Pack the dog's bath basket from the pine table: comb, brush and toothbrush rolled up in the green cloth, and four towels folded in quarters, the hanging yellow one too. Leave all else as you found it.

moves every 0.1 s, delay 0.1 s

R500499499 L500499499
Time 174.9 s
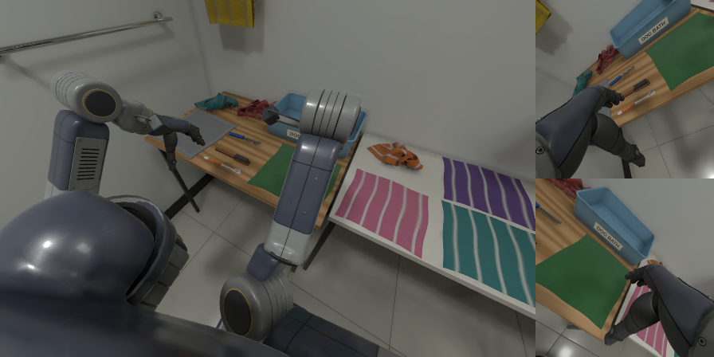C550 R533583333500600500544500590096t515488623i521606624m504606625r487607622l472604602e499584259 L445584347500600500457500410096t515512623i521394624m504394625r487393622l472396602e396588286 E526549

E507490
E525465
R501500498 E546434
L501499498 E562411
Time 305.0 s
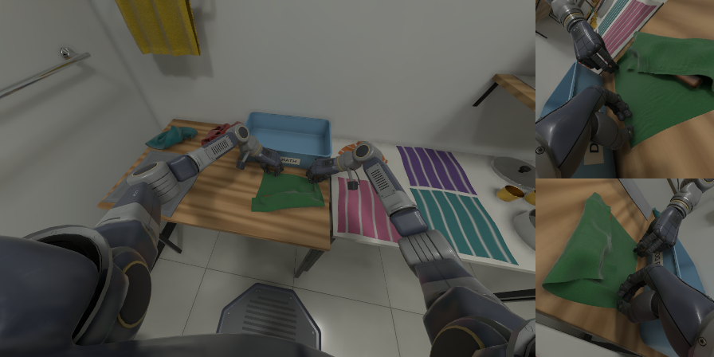C552 R553649365498598518403494523000t516542623i524557625m507556624r490543556l478542551e593604278 L507649376508599513401506515012t516464622i523438624m506437624r490458556l478458551e432589316 E510552

Lt499506502i500498501m500499501r500501505l501502504
L501500499t499502502i500501501m500502501r500503510l501503509
L502501499t499501502m500503501
Lt499499501i500503500m500504500
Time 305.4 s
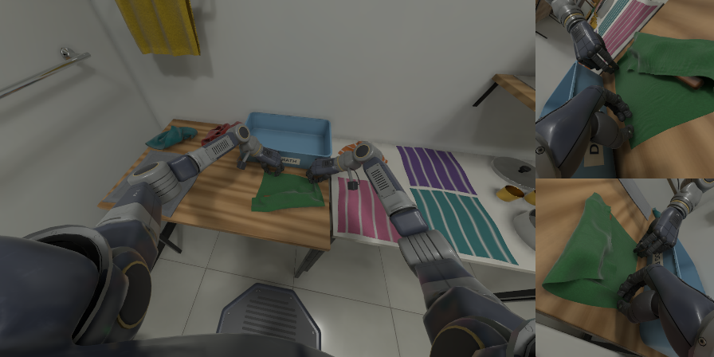C552 R553649365498598518403494523000t516542623i524557625m507556624r490543556l478542551e593604278 L507649376508599513401506515012t516465623i523439625m506437625r490459561l479461555e432589317 E510552

L501502499t499497500i500504500m500504500
Lt500495500i500504500m500505500
Li500504500
Lt500495500i500504500m500505500
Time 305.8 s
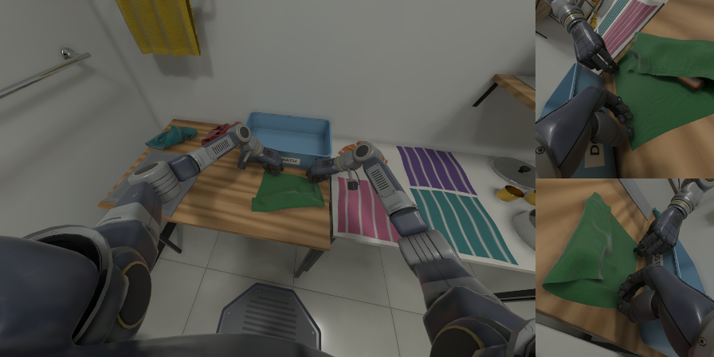C552 R553649365498598518403494523000t516542623i524557624m507556624r490543556l478542551e593604278 L508649376507599513401505515006t515463624i523443625m506443625r490460566l479461560e432589317 E510552

Lt500494499i500504500m500505500
Lt500493500i500505500m500505500
Lt500494500i500505500m500505500
Lt500495500i500505500m500505500
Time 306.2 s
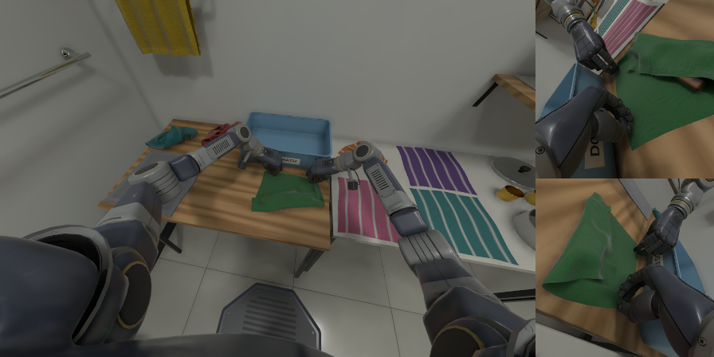C552 R553649365498598518403494523000t516542623i524557624m507556624r490543556l478542551e593604278 L508648376508599513401506515000t515459625i523448625m507448626r490460566l479461560e432589317 E510552

Lt500496498i500502499m500503498
Lt501489497i499506498m499507497r500499499l500499498
Lt501487496i498507498m499508497r500500498l501500498
L499500499501500501500t501490497i499505499m499505498r500500498
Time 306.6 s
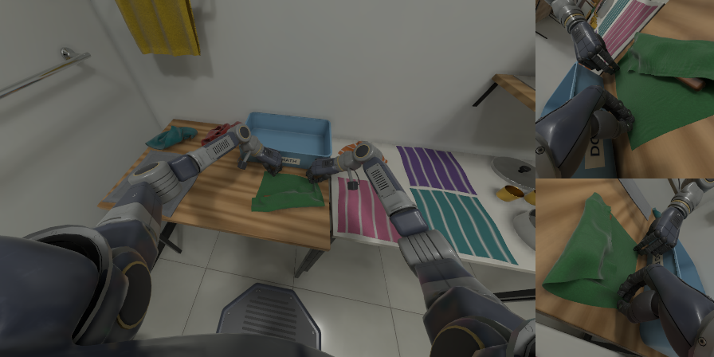C552 R553649365498598518403494523000t516542623i524557624m507556624r490543556l478542551e593604278 L508648376508599513401505515000t515458625i524450626m507449626r490460566l479461560e432589317 E510552

L499497498502500502500t500494498i499503499m499503498r500501500
L499494498503500503500t500506499i500493500m500493498r500500502l500500501
L499493498503500503500t500508499i500492500m500492499
L498495499t500507499i501491501e497494502
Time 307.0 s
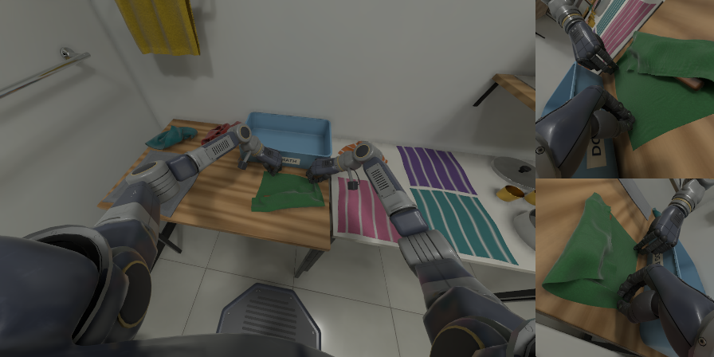C552 R553649365498598518403494523000t516542623i524557624m507556624r490543556l478542551e593604278 L508647376505599516401502515000t515458625i524450626m506448626r490460565l479461558e431588316 E510552

Re502497502 Li500495500l500500501
hold
hold
hold
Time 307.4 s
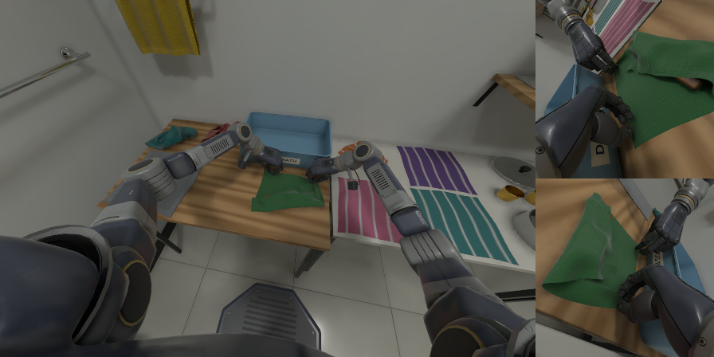C552 R553649365498598518403494523000t516542623i524557624m507556624r490543556l478542551e594604278 L507646376503598517401501515008t515465624i524442625m506442626r490460566l479461560e430586317 E510552

hold
Li499499500
Lt500508502i500489503m499504497
Lt500524503i499472503m499515479
Lt500538501i497462500m499516461
Lt500538497i493466496m501507458
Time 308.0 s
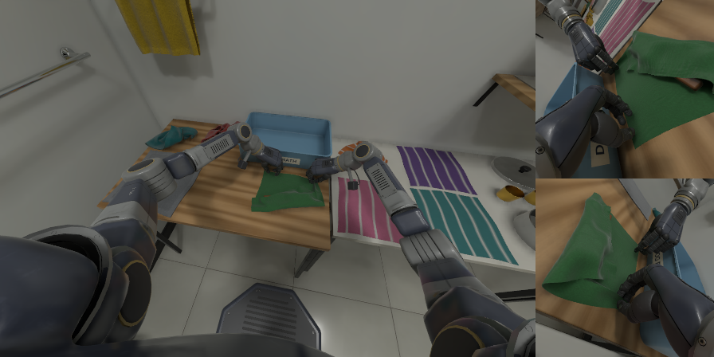C552 R553649365498598518403494523000t516542623i524557624m507556624r490543556l478542551e594604278 L507646376503598517401501515020t515474626i524429628m505449619r490460566l479461560e430586317 E510552

Li494480495m501501474
Li495492497
Lm500499495
Lm500499497
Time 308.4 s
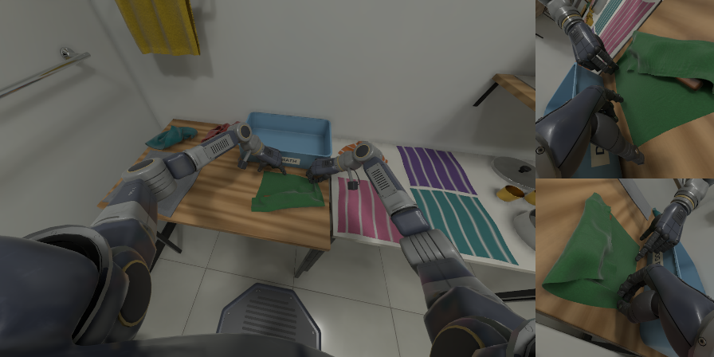C552 R553649365498598518403494523000t516542623i524557624m507556624r490543556l478542551e594604278 L507646376503598517401501515069t515511624i517395624m506458577r490460566l479461560e430586317 E510552

hold
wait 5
Lt501498501i500502501
hold
L501499499t500497501i499504501
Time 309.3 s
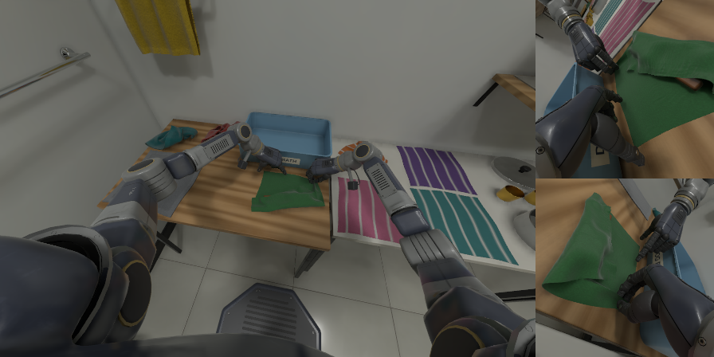C552 R553649365498598518403494523000t516542623i524557624m507556624r490543556l478542551e594604278 L507646376503598517401501515070t515511623i516395624m506457574r490460566l479461560e430586317 E510552

Lt500497501i500506502
Lt500492502i500510502m500500497r500500498l500499498
Lt500499500i500501500m500499500r499500500l500499500
Lt500498499i500499499m500500501l500500501
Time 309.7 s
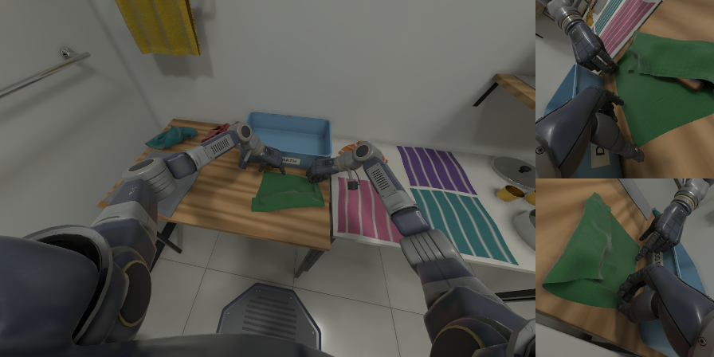C552 R553649365498598518403494523000t516542623i524557624m507556624r490543556l478542551e594604278 L507646376503598517401501515059t515504625i515404626m506456573r490460565l479460559e430586317 E510552

Lt500499500i500501500m500500501l500501500
Lt500498500i500502500l500501500
Lt500497501i500503501r501500500
L501500499t500493501i500506501m500500498r501499498l501499498
Lt499500500i499500500m500500501r501500500l501500500
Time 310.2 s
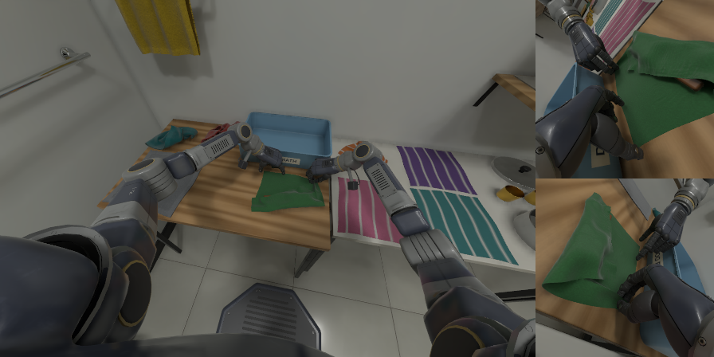C552 R553649365498598518403494523000t516542623i524557624m507556624r490543556l478542551e594604278 L507646376503598517401501515058t516503625i515404626m506456574r490460566l478461559e430586317 E510552

Lt500497500i500503500m500500499r500500499l501500499
Lt500496500i500505500m500500497r500500497l500500498
Lt500495501l501500497
Lt500504499i500495499m500500502r500500502l500500502
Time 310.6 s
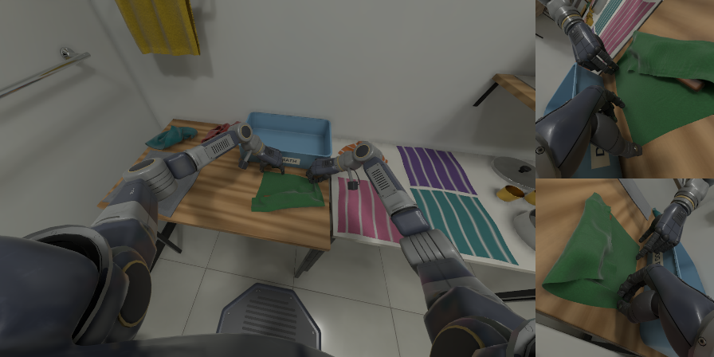C552 R553649365498598518403494523000t516542623i524557624m507556624r490543556l478542551e594604278 L508646376503598517401501515049t515498625i515411627m506456571r490460563l479461557e430586317 E510552

Lt500503499i500495499
L500499500t500502499i500499499r499500502l500500502
Lt500500499i500500499r500500501l500500501
Lt500498500i500502500
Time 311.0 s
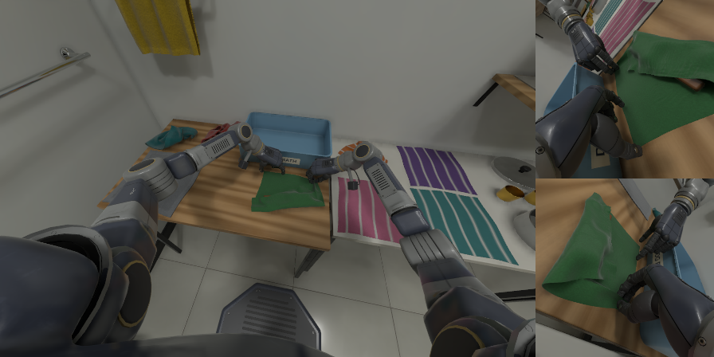C552 R553649365498598518403494523000t516542623i524557624m507556624r490543556l478542551e594604278 L508646376503598517401501515052t515500625i515408626m506456574r490460566l479461559e430586317 E510552

Lt500493501i500506501m500500497r500500498l500499498
Lt500498500i500503500m500500501r499500500l500499500
Lt500496500i500505500m500500499r500500499l500500499
Lt500499499i500500499m500500502r500500501l500501501
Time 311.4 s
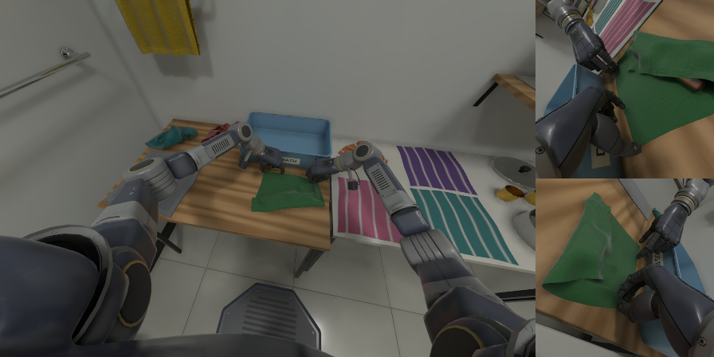C552 R553649365498598518403494523000t516542623i524557624m507556624r490543556l478542551e594604278 L508646376503598517401501515046t516496625i515412626m506456574r490460565l479460559e430586317 E510552

Lt500498500i500503500m500500501
L501500499i500499500m500500501
Lt500498500i500501500
Lt500496500i500504500m500500499
Lt500499500i500501500m500500499
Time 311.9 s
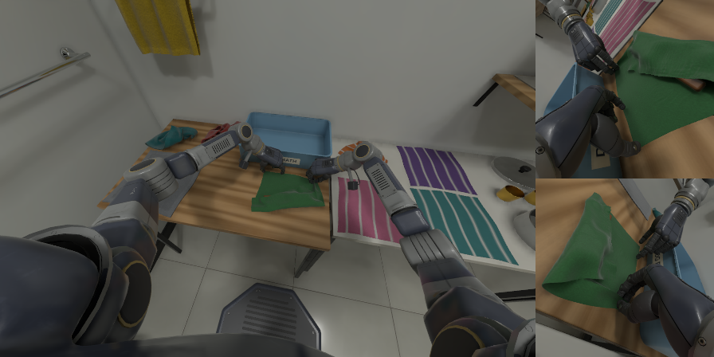C552 R553649365498598518403494523000t516542623i524557624m507556624r490543556l478542551e594604278 L508646376503598517401501515043t516493625i515414625m506456574r490460566l478461559e431586317 E510552

Lt500498500i500503500
Lt500498500i500501500m500500501
Li500504500m500500501
Li500501500
Lt500498500i500503500
Lt500497500i500501500
L500500499i500504500m500500499
Lt500493499i500508499m500500497r500500498l501499498
Lt500499500i500501500m500500499r500500501l501500500
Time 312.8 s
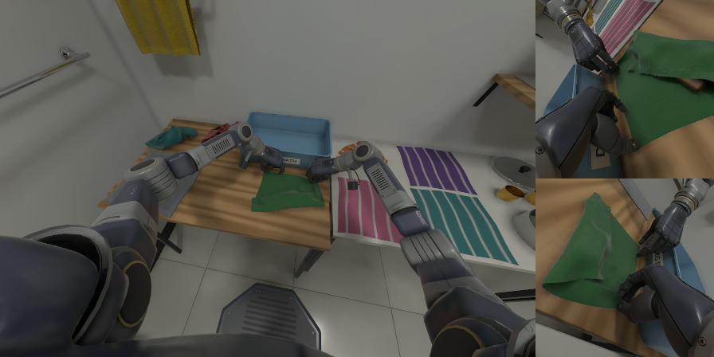C552 R553649365498598518403494523000t516542623i524557624m507556624r490543556l478542551e594604278 L508646376503598517401501515034t515487625i515420625m506456574r490460566l478461559e431586317 E510552

Lt500498500i500499500m500500501r500500501
Ll500500501
hold
L500501499
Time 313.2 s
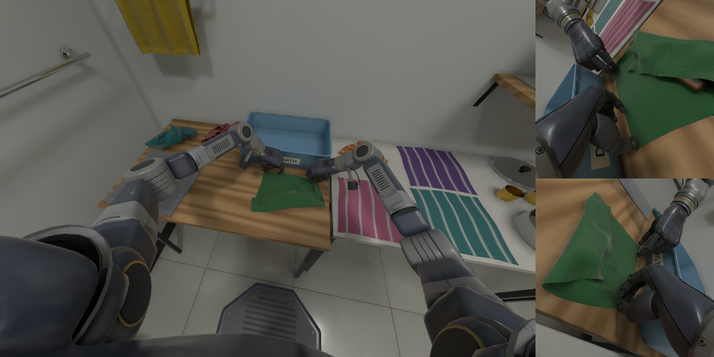C552 R553649365498598518403494523000t516542623i524557624m507556624r490543556l478542551e594604278 L508647376503598517401501515030t515484624i515422625m506456574r490460566l479461559e431586317 E510552

hold
L500502499
L500503499
L500504499
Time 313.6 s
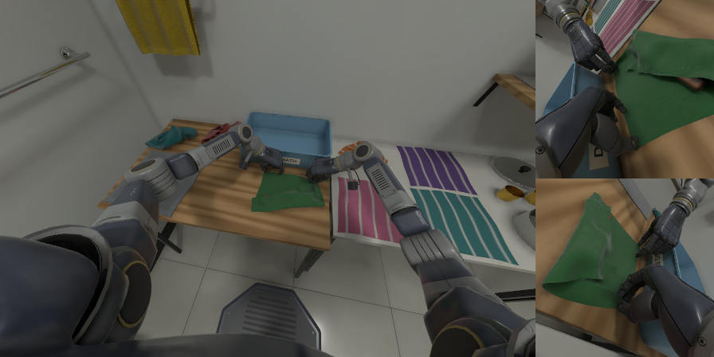C552 R553649365498598518403494523000t516542623i524557624m507556624r490543556l478542551e594604278 L508648376503598517401501515030t515484624i515422625m506456574r490460566l479461559e431587317 E510552

L500504499
hold
hold
L499501499500500499500
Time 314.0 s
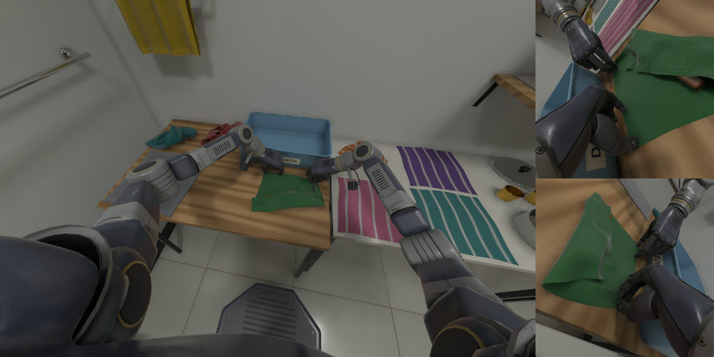C552 R553649365498598518403494523000t516542623i524557624m507556624r490543556l478542551e594604278 L508649376503598517401501515030t515484624i515422625m506456574r490460566l479461559e431587317 E510552

L499501499500500498500
L500502499500500498500t500495500i500505500m500500499r500500499
Lt500491499i500508499m500500497r500500497l500500497
L501502499t501487498i501510498l501500497
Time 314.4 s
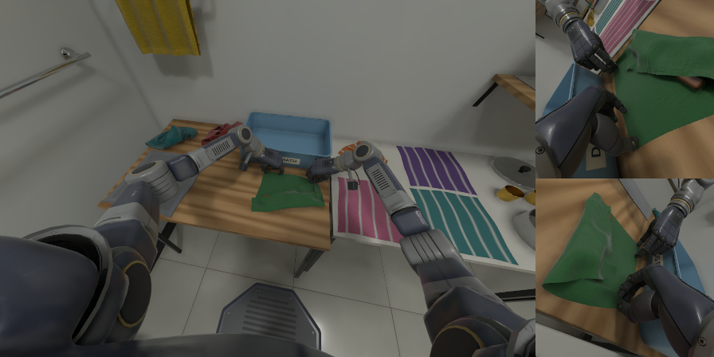C552 R553649365498598518403494523000t516542623i524557624m507556624r490543556l478542551e594604279 L508648376505598517401502515028t515484624i515425625m506456574r490460566l479461559e431588317 E510552

Lt501490499i501506499m500500497r500500497
L502501499t501490499i500506500m500500497r500500497l501499498
L502501498t501496500i500502501m500500497r500500497l501500498
L502501498500500499500t501493499i500506499m500500497r500500497l500500498
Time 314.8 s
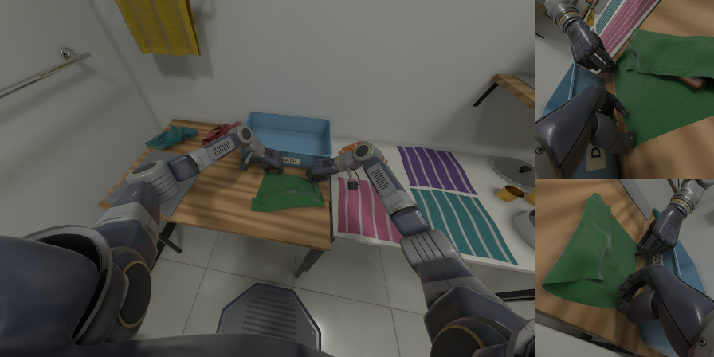C552 R553649365498598518403494523000t516542623i524557624m507556624r490543556l478542551e594604278 L509649376505598517401503515013t515473623i516434624m506456569r490460562l479460556e431588317 E510552

Lt501491498i501507498m500500497r500500497l500500498
L501501499i501507498m500500497l500500498
L502501499i500505499m500500497r500499498l500499498
L502500499500500499500t500496500r500499498
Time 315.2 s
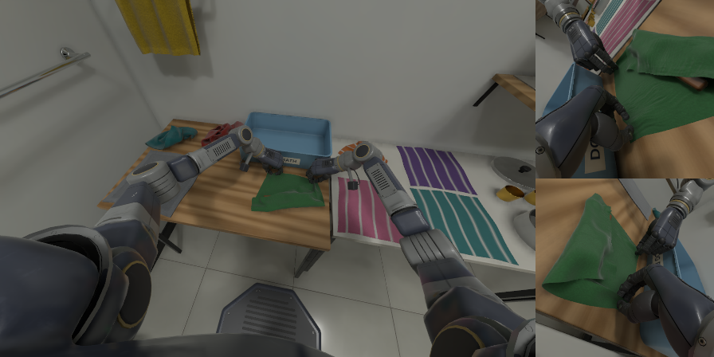C552 R553649365498598518403494523000t516542623i524557624m507556624r490543556l478542551e594604278 L509649376506598517401503515002t516465622i517441623m506456565r490460559l479460553e431588316 E510552

Li500502500m500499498l500499499
L501500499t500497500i500502500r499499499l500499499
Lt500496500i500503500m500499499
L502500498i500503500r500499499l500499499
